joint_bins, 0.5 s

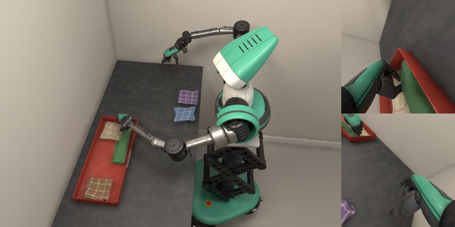R joints 57 107 -56 118 95 -46 5, 420 -423 1020, 0 1 -100, 98 17 0, 47, tips 15 4 124, 15 89 125, 6 43 74, -10 40 66, -21 39 59. L joints 74 21 -79 60 94 -42 -73, 654 20 874, 47 0 -88, 0 100 0, 1, tips 15 -35 123, 16 -57 124, 7 -43 69, -10 -40 61, -21 -39 55. Torso joints 279. Base. Camera 229 1108 2229, 8 -67 -74, -99 -12 0

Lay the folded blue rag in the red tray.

128 128 128 128 128 128 128 125 128 128 128 128 128 128 128 128 128 128 128 128 128 128 128 129 128 128 129 128 128 129 13 128 129 129 128 127 129 128 128 132 128 128 132 127 128 130 128 128 128 128
